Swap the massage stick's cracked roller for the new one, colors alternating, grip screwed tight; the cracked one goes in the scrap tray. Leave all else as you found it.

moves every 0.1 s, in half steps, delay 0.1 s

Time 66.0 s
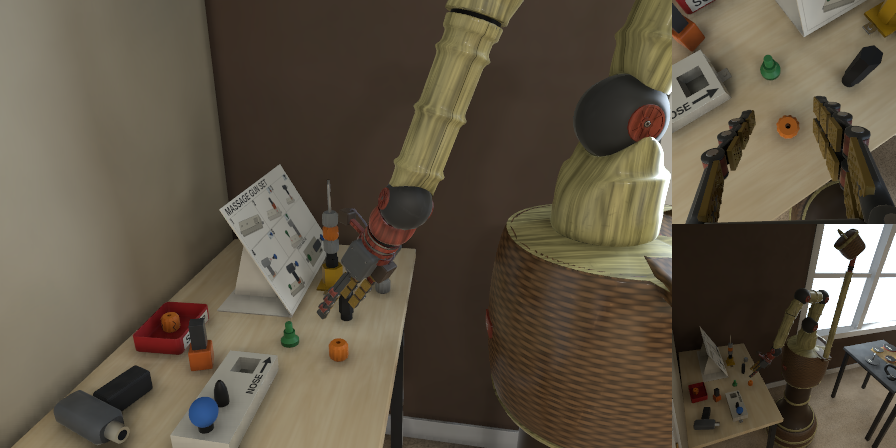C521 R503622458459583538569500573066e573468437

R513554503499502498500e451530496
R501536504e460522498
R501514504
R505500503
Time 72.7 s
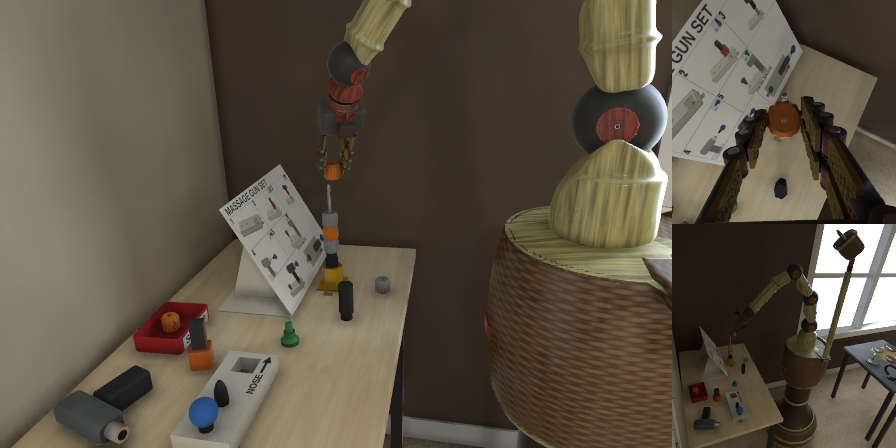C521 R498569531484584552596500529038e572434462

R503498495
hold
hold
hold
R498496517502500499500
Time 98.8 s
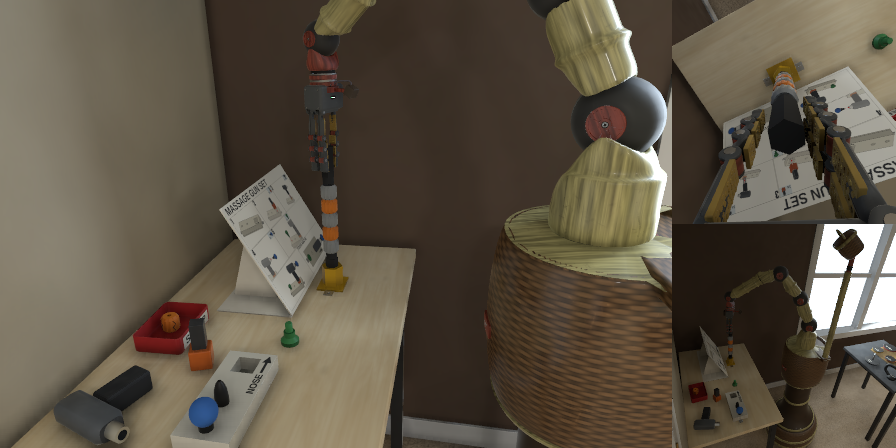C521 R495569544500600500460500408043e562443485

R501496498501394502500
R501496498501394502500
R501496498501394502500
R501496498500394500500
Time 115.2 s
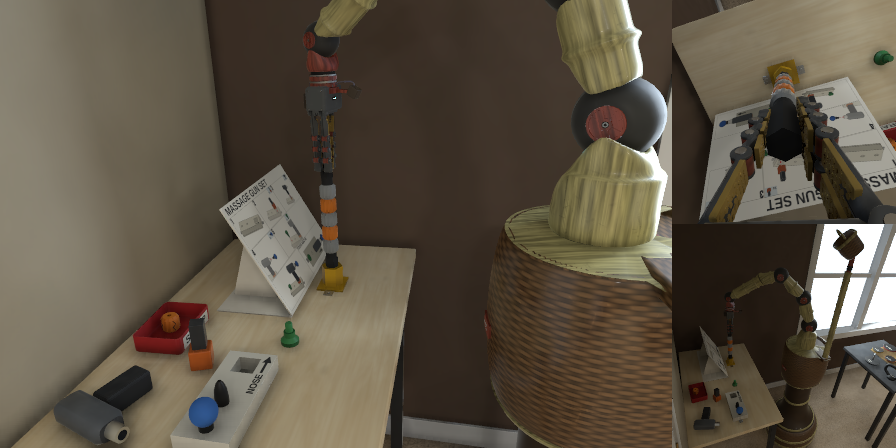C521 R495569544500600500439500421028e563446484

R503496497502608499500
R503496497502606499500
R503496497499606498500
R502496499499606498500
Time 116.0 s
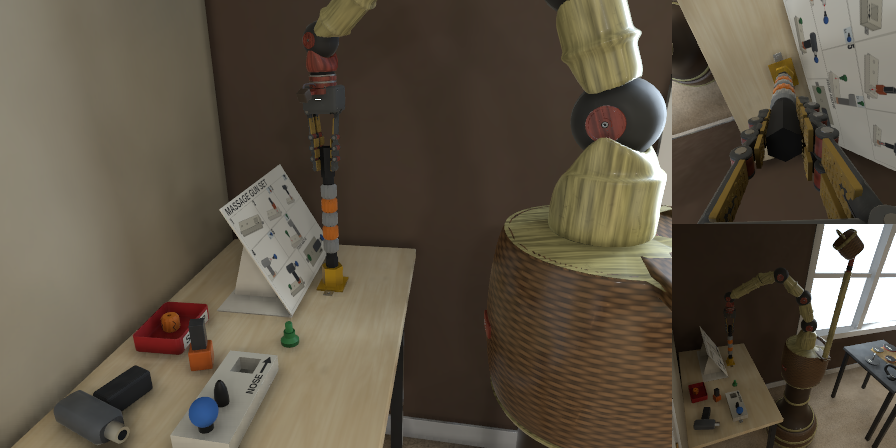C521 R495569544500600500424500565028e564446484

R501496498499606498500
R501496498499606498500
R501496496499606498500
R503496495500608500500
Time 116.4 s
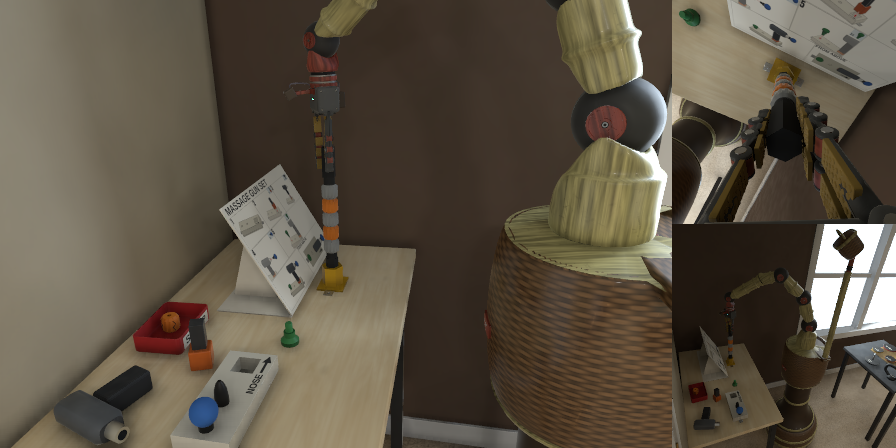C521 R495569544500600500494500600028e563446484

R503496495500600500515
R501496498500562500500
R501496498500522500500
hold
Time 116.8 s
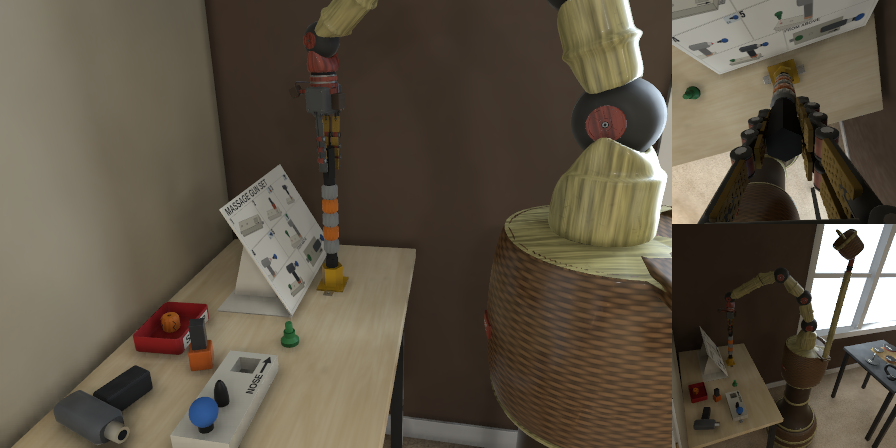C521 R495569544500600500550500587031e564446484

hold
hold
R501496498500492500500
R501496498500458500500
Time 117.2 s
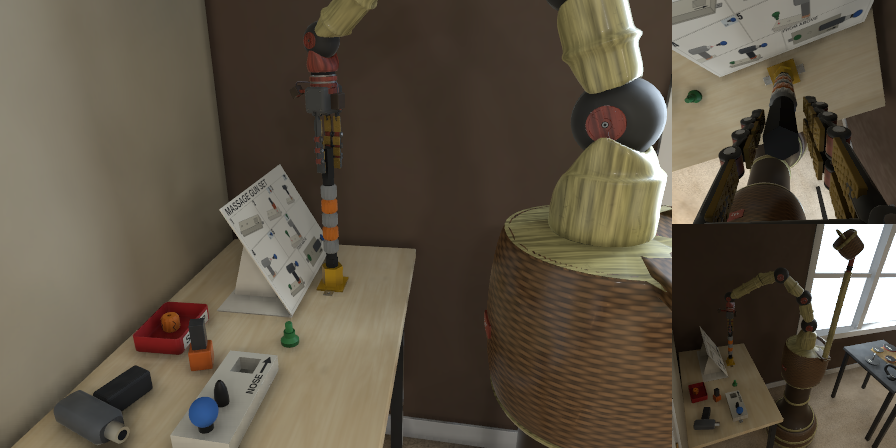C521 R495569544500600500549500587044e564446484

R501496498500420500500
R501496498498402501500
R501496498499400502500
R501498498501400502500
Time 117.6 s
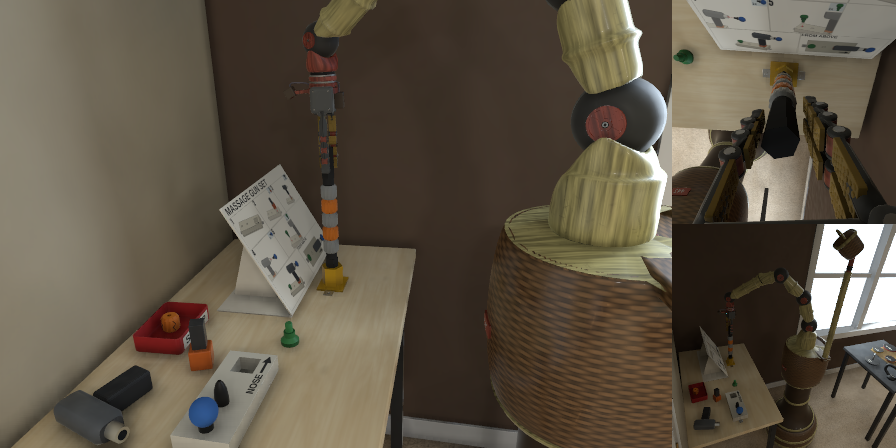C521 R495569544500600500493501600043e563446484

R503498497501400502500
R503496497500400500500
R504494499500400500500
R501496498500398500500
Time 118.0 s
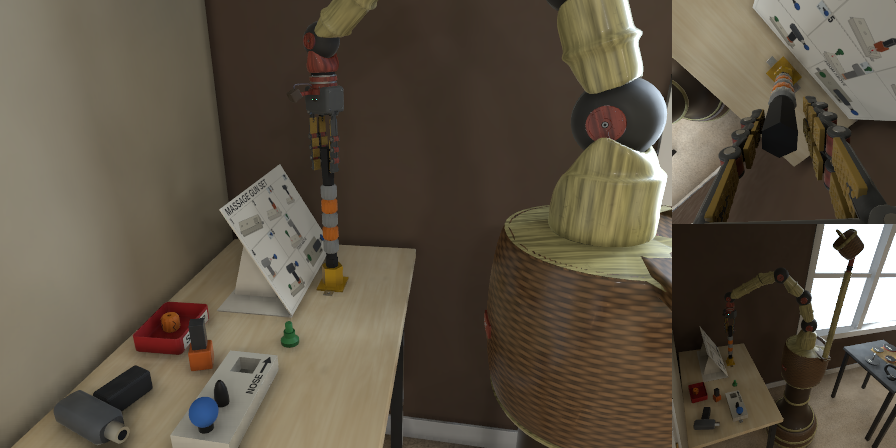C521 R495569544500600500426500567043e563446484

R501496498499398502500
R501496498499400502500
R503496497500400500500
R503496497500400500500
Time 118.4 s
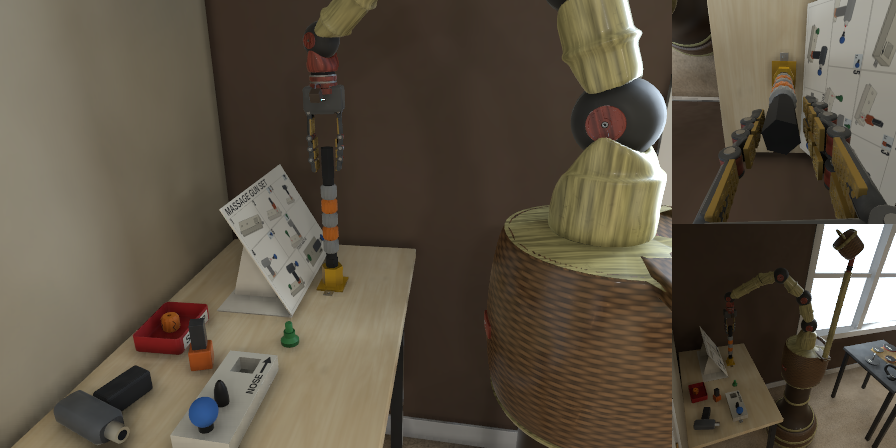C521 R495569544500600500400500497043e563446484

R501496498501400502500
R501496498501400502500
R501496498500400500500
R501496498500400500500
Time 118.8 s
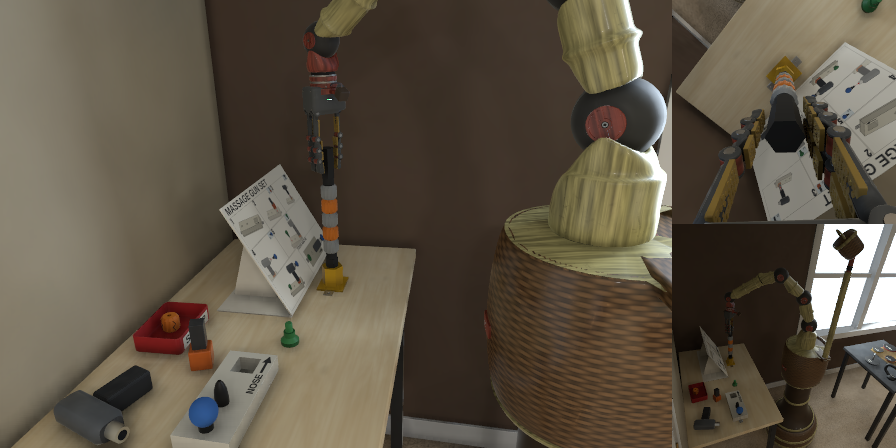C521 R495569544500600500429500429043e563446484

R501496498501400502500
R503498497501400502500
R503496497500400500460
R501496498500400500460
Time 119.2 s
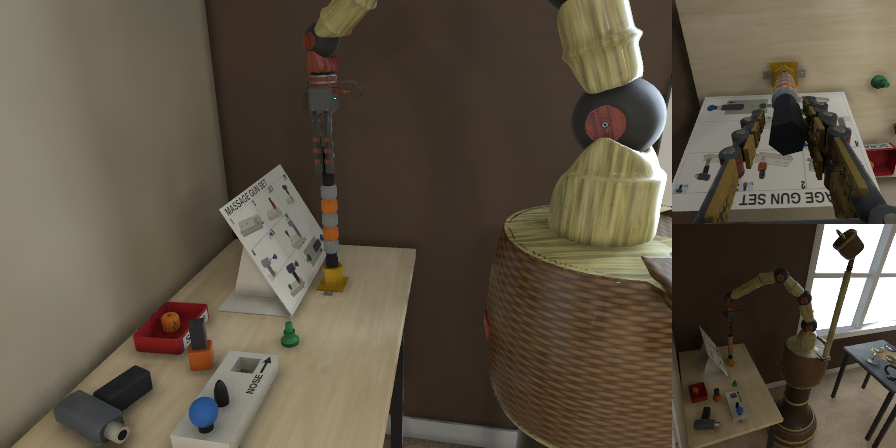C521 R495570544500600500488500401043e564446484

R499496498498406501460
R501498498500442500500
R501496498501480502460
R503496497501496502464
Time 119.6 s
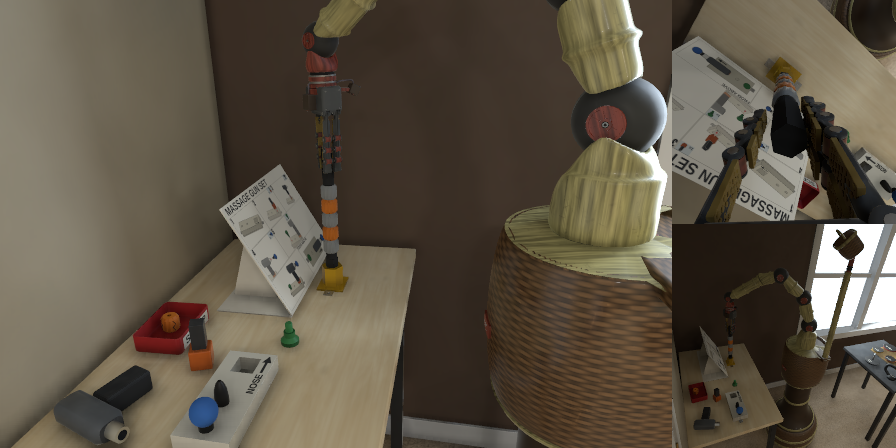C521 R495570544500600500550500413032e563446484

R503496497500500500500
hold
hold
hold
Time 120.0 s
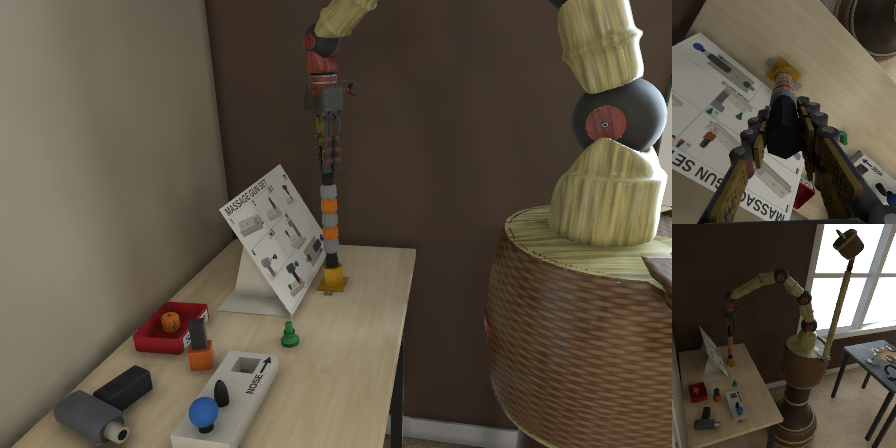C521 R495570544500600500550500414029e563446484

R501496498500542500500
R503496497500586500500
R503496497500600500500
R501496498500600500500
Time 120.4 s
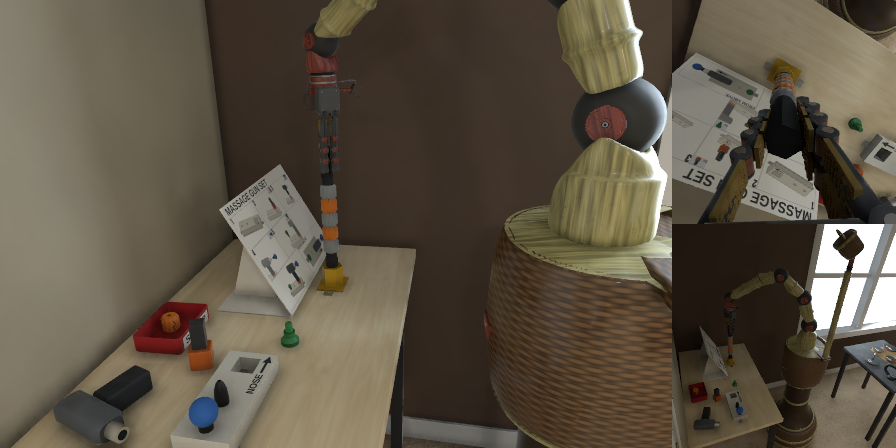C521 R495570544500600500521500402029e563446484

R501496498499602498500
R501496498499602498500
R501496498502602499500
R501496498502602499500
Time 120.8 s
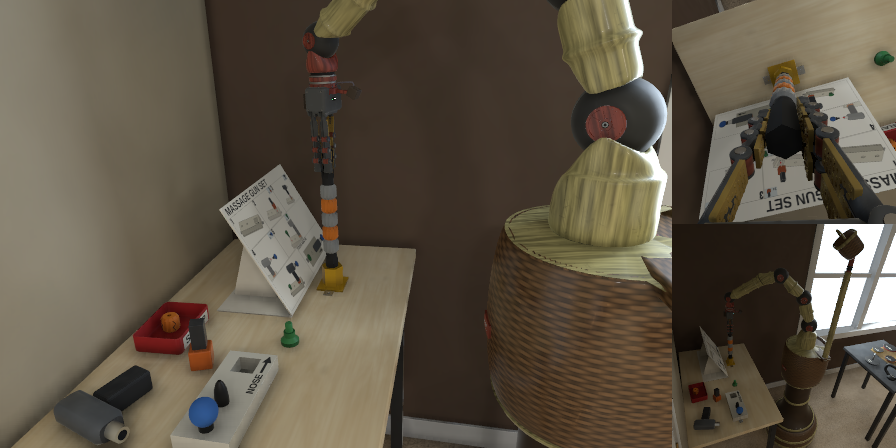C521 R495570544500600500439500420029e563446484

R501496498500600500500
R501496498500600500500
R501496498502602499500
R503496497502602499500
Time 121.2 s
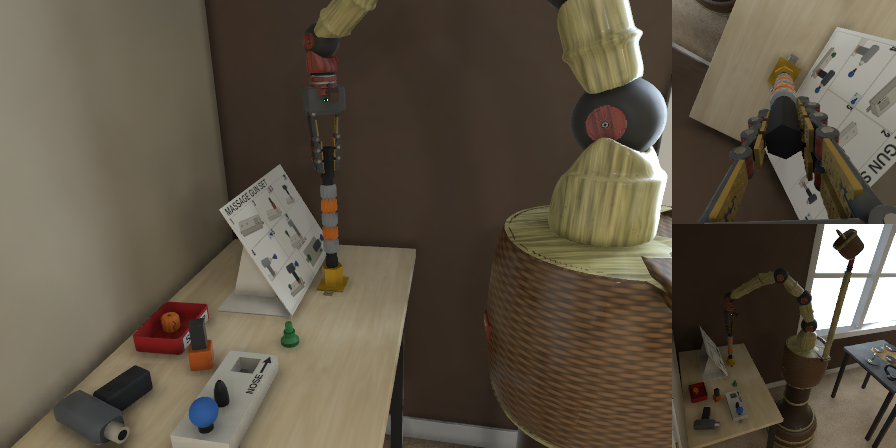C521 R495570544500600500401500485029e563446484

R503496497500602500500
R501496498500602500500
R501496498502602499500
R501496498502600499500
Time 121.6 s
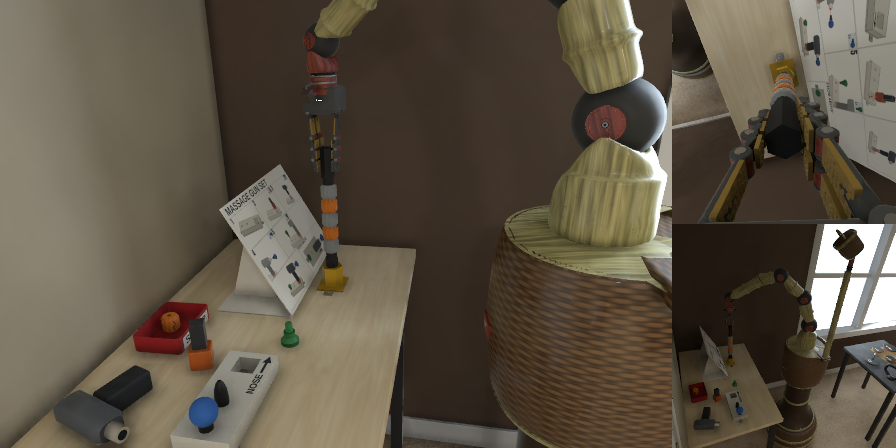C521 R495570544500600500418500558029e563446484

R501496498500600500500
R501496498500598500500
R503496497502584499500
R503496497502568499500
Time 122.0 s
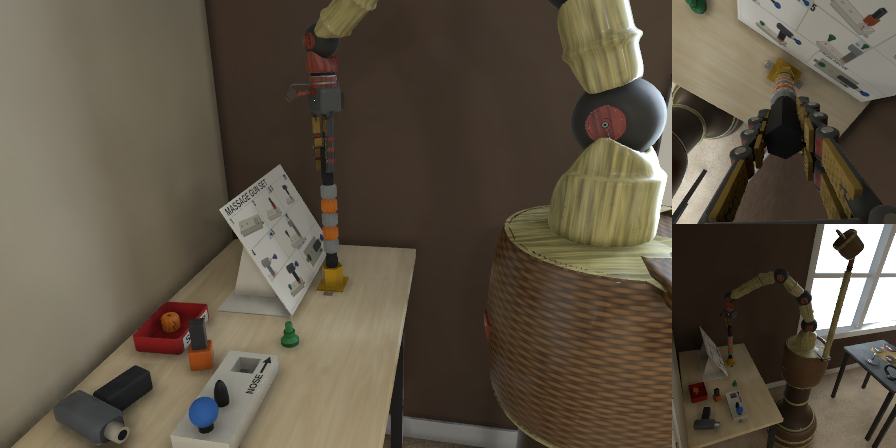C521 R495570544500600500478500598029e563446484

R501496498500550500500
R502494499500538500500
R502494499500528500500
R502494499500522500500
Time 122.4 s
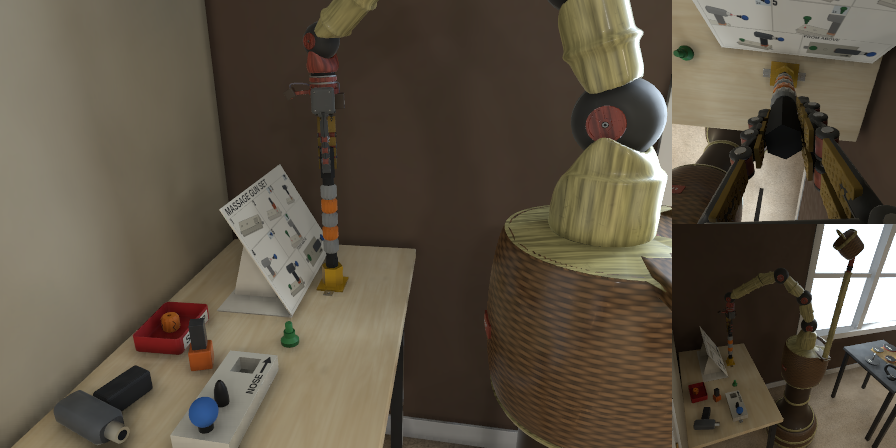C521 R495570543500600500513500599029e564446484

hold
R502494499500510500500
hold
hold
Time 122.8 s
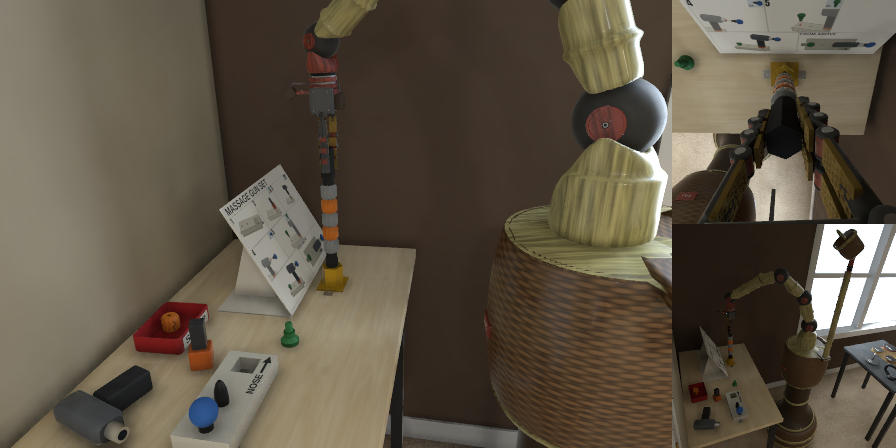C521 R495570543500600500517500598029e563446484

R502494501500508500529
hold
hold
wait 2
R501496498
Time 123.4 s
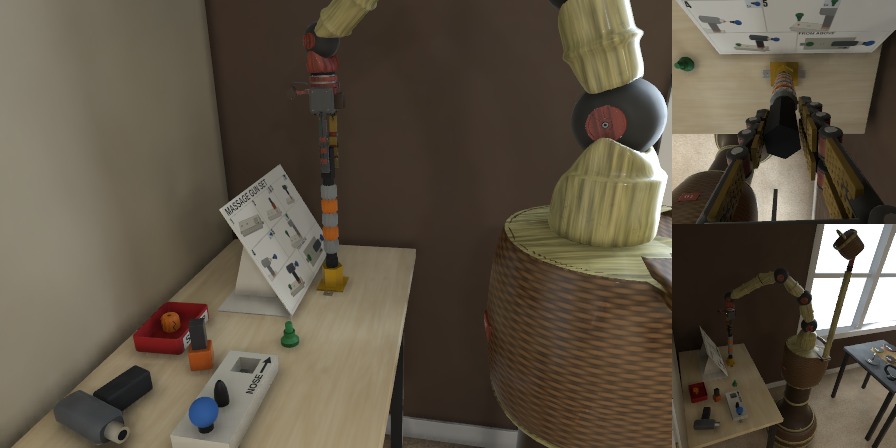C521 R495569544500600500520500598040e564446484

hold
hold
hold
hold
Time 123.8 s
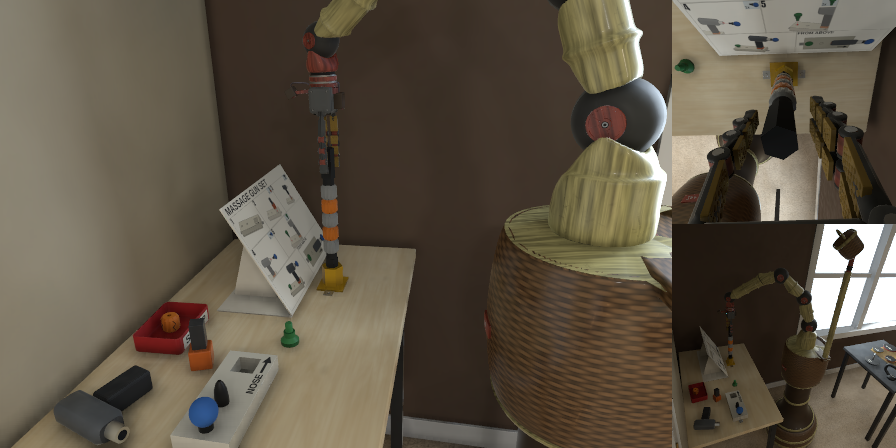C521 R495570544500600500521500598058e563446484

R501484498
R501462498
R503436497501500502500
R507416496501500504500
